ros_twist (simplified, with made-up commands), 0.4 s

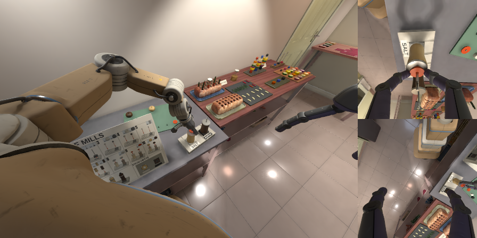R 375 -166 438, 0 0 -100, 0 100 0, 126, tips 0 -74 146, 0 74 147. L 463 177 144, 35 -15 -93, 39 92 0, 28, tips 0 22 146, 0 -22 147. Base. Head 30 48. Camera 85 40 679, 58 33 -75, 50 -87 0

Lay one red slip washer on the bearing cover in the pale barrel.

right_twist: {linear: {x: 0.000, y: 0.000, z: 0.000}, angular: {x: 0.00, y: 0.00, z: 0.00}}
right_gripper: {position: 0.126}
right_thumb: {thumb_x: 0.000, thumb_y: 0.000, thumb_z: 0.000}
right_index: {index_x: 0.000, index_y: 0.000, index_z: 0.000}
left_twist: {linear: {x: 0.001, y: 0.000, z: 0.001}, angular: {x: 0.00, y: 0.00, z: 0.00}}
left_gripper: {position: 0.041}
left_thumb: {thumb_x: 0.000, thumb_y: 0.019, thumb_z: 0.001}
left_index: {index_x: 0.000, index_y: -0.016, index_z: 0.000}
cmd_vel: {linear: {x: 0.000, y: 0.000}, angular: {z: 0.000}}
head: {pan: 0.00, tilt: 0.00}
